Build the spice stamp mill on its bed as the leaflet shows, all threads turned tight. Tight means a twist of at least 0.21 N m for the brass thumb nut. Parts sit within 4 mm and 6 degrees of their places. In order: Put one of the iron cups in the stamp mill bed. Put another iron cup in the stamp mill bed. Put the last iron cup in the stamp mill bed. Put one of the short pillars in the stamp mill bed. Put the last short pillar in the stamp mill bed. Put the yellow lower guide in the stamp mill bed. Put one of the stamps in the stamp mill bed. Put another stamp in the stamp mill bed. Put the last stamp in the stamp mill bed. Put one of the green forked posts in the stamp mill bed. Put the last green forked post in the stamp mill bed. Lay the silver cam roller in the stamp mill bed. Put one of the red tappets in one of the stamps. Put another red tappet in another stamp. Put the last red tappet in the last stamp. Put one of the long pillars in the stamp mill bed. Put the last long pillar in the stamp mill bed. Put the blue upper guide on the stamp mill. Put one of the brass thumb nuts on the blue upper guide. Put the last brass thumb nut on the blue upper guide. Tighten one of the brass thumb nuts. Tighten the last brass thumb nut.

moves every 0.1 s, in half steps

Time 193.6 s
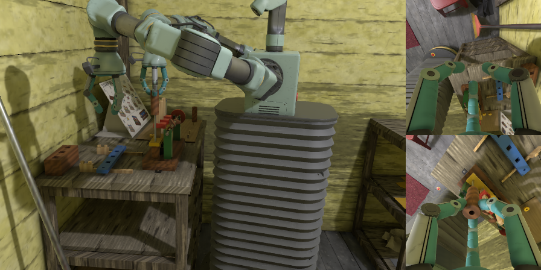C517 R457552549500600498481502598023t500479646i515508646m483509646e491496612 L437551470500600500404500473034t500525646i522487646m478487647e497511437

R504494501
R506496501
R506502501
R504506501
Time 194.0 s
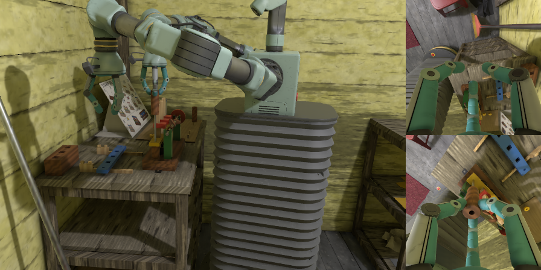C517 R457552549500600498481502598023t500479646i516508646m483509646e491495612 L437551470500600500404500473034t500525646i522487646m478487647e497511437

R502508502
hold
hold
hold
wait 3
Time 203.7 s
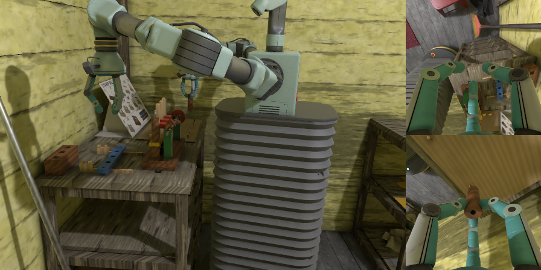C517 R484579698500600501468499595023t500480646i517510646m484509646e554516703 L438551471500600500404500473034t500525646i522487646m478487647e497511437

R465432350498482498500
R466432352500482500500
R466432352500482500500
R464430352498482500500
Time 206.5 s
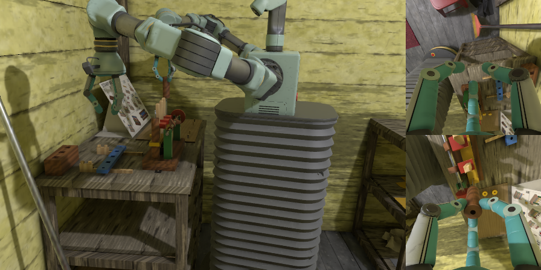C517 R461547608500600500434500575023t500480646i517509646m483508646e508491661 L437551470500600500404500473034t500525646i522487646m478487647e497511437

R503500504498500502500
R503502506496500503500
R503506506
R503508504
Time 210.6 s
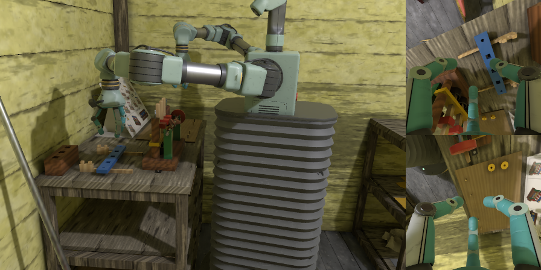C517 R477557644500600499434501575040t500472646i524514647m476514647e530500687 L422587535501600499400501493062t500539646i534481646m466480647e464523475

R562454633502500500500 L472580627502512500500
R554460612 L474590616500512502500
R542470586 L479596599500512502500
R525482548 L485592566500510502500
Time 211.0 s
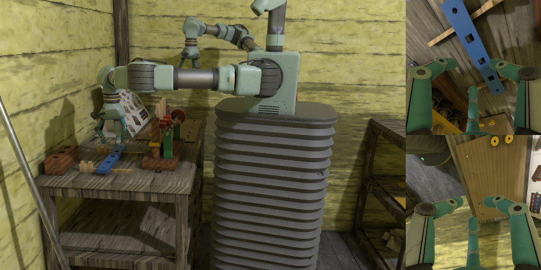C517 R486551663499600499434501575040t500472646i524514647m476514647e547500696 L417603555501600499400501501062t500539646i534481646m466480647e457533495

L492578534
L497548509
hold
R502496498502498500500 L502502498
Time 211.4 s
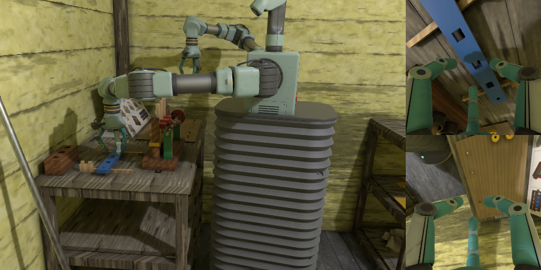C517 R486551664500600499434500575040t500472646i524514647m476514647e549500696 L416611557500600500400500502062t500539646i534481646m466480647e457539501

hold
hold
hold
hold
hold
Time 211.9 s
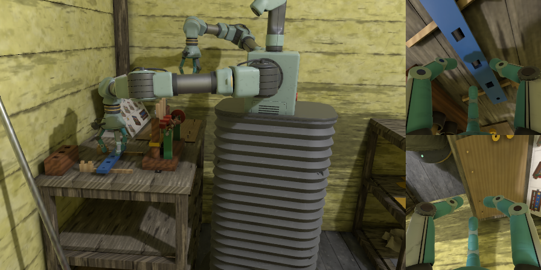C517 R486551665500600500434500575040t500472646i524514647m476514647e549500696 L416611558500600500400500502062t500539646i534481646m466480647e457540501

R503496493 L503498495
R501496492 L503498493
hold
L501498494
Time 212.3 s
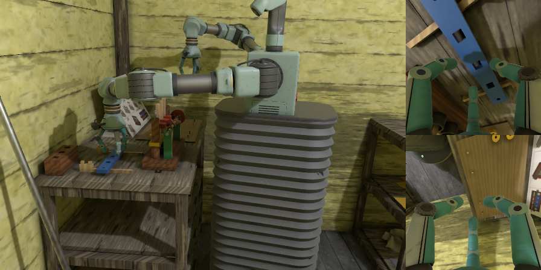C517 R486551664500600500434500575040t500472646i524514647m476514647e549500696 L416611557500600500400500502062t500539646i534481646m466480647e457540500

hold
hold
hold
L502516500
L502532500500502502500
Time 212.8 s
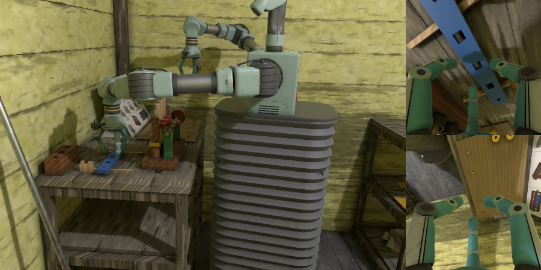C517 R486551664500600500434500575040t500472646i524514647m476514647e549500696 L416612557500600500400500502062t500539646i534481646m466480647e457540500

L502540500
L502528500t500496500i497502500m504502500
L502516500i496502500m504503500
L502508498t500496500m504503500
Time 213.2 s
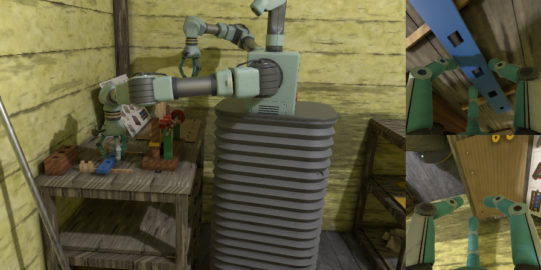C517 R486551664500600500434500575040t500472646i524514647m476514647e549500696 L416618557500600500400500503057t500536646i532482646m469482647e457544501

Lt500501500i496502500m504503500
Li496503500m499500500
Li496503500m499500500
Li496503500
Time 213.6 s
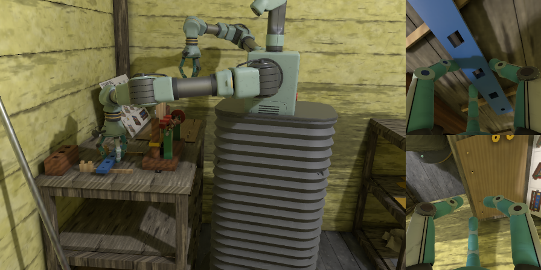C517 R486551664500600500434500575040t500472646i524514647m476514647e549500696 L416619557500600500400500503054t500538646i528483647m470482647e457544501

Li496503500
Li500501500m501501500
Lt500493498i493505497m509505497
Lt500486497i485509494m517510494
Lt500482495i480512491m520512492
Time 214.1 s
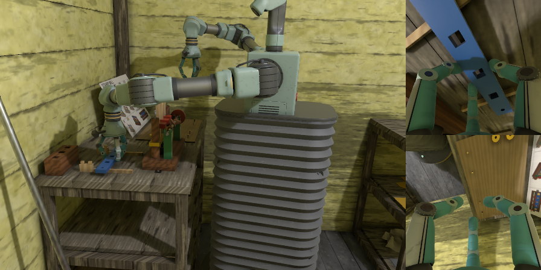C517 R486551664500600500434500575040t500472646i524514647m476514647e549500696 L416619557500600500400500503042t500536646i519485645m479485644e457544501

Li486512493m513510494
Lt500479494i491513495m508511496
L504492499t500480494i495514496m503511497
L507462503t500481494i496514496m503512497
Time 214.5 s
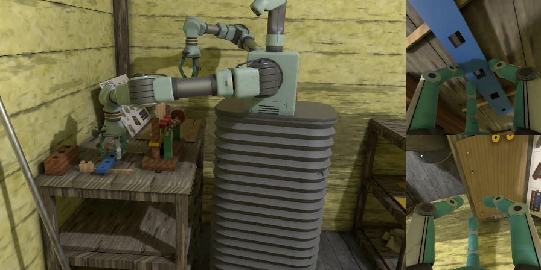C517 R486551664500600500434500575040t500472646i524514647m476514647e549500696 L416618557500600500400500503036t500536646i514486644m483486643e457544501

L514426508i496515495m503513497
L532390519502500502500i497516495m502513497
L552372529500502502500
L570364540500502502500i498516496m501513497
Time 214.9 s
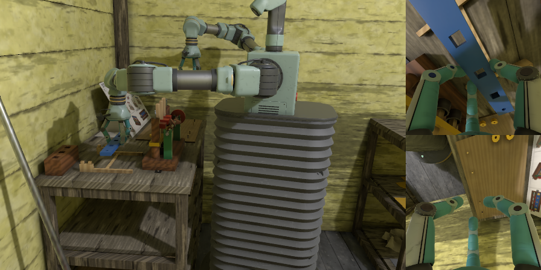C517 R486551664500600500434500575040t500472646i524514647m476514647e549500696 L421600561498600500400498504036t500537647i515487644m483487643e457534499

L577364545500502502500
L579368547500502502500i499516496m500513497
L577368547
L577368547500502502500i501516497m499513498
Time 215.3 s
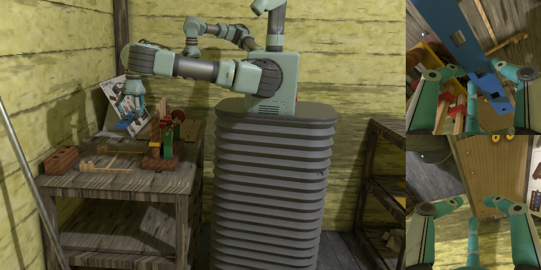C517 R486551664500600500434500575040t500472646i524514647m476514647e549500696 L435577569497600500400497505036t500538647i515488644m483488643e458520501

L579370547500502502500
L587378543
R504496497 L594392538500502500500
L600430523500502500500i489509493m510508494
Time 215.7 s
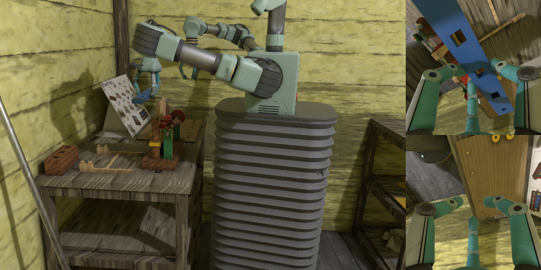C517 R486551664500600500434500575040t500472646i524514647m476514647e549500696 L450557577496600500400496506036t500538647i515488644m483488644e461506507

L595472508
L573516497500502500500
L544540494500502500500i492512494m507509495
L520536497i494513495m505510496
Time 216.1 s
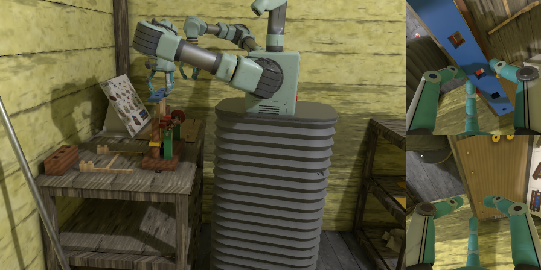C517 R486550664500600500434500575040t500472646i524514647m476514647e549500696 L461559578495600500400495507033t500537647i512486643m486486642e461505507

hold
hold
hold
Li495514495m505511496
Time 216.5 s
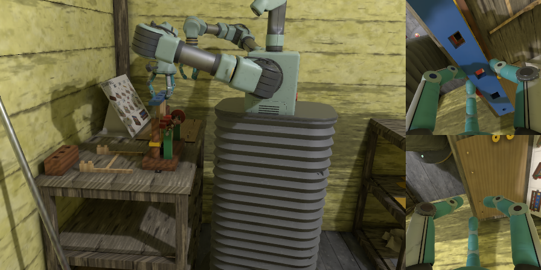C517 R486551664500600500434500575040t500472646i524514647m476514647e549500696 L462561578495600500400495507033t500537647i512486643m486487642e460507508

L501498496
L503500495500502502500
L505502493500504502500
L507506495i496514495m504512496
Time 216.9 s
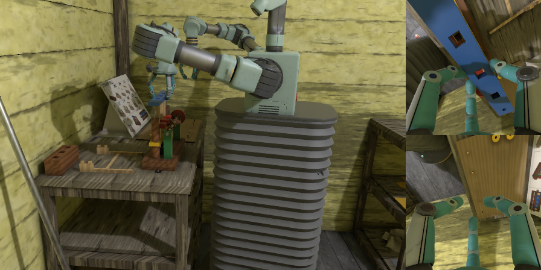C517 R486550664500600500434500575040t500472646i524514647m476514647e549500696 L462561578494600500401494509033t500537647i512486643m486487642e460507507

L505508495
L504510497
L502510498
L502512498i497515496m503512497
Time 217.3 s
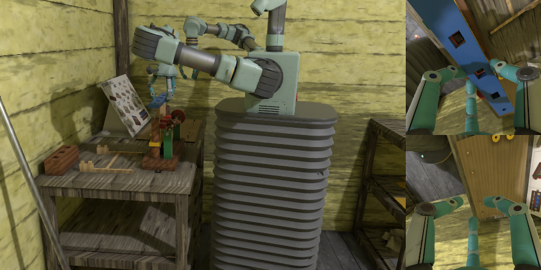C517 R486550664500600500434500575040t500472646i524514647m476514647e549500696 L462564577494600500401494509033t500537647i512487643m486487642e460508507

L502512498
L502512498
L502512498
L502512498
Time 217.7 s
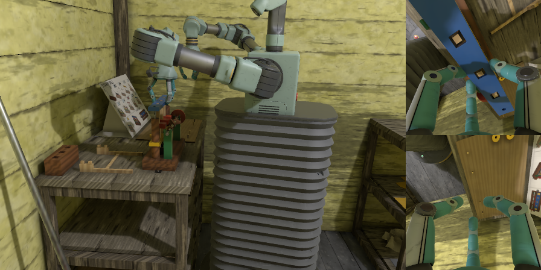C517 R486550664500600500434500575040t500472646i524514647m476514647e549500696 L462566578494600500401494509033t500537647i512487643m486487643e459510507

L502512498
L502510498
L502510498
L502512498
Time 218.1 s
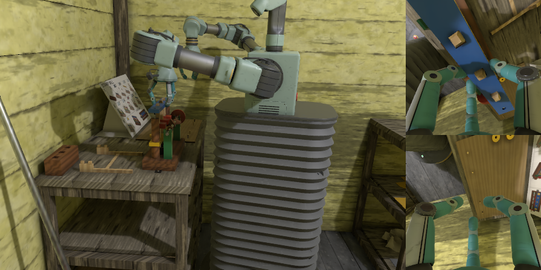C517 R486550664500600500434500575040t500472646i524514647m476514647e549500696 L462569578494600500401494509033t500537647i512487643m486487643e459511507

L501512496i498515495m502512496
L503512495
L502510498
L502512498
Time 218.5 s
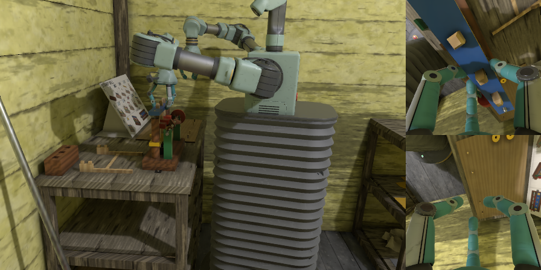C517 R486550664500600500434500575040t500472646i524514647m476514647e549500696 L462571577494600500401494509033t500538647i512487643m486487643e459513507

L502512498i499515497m501512497
L502512498
L502512498
L502498498
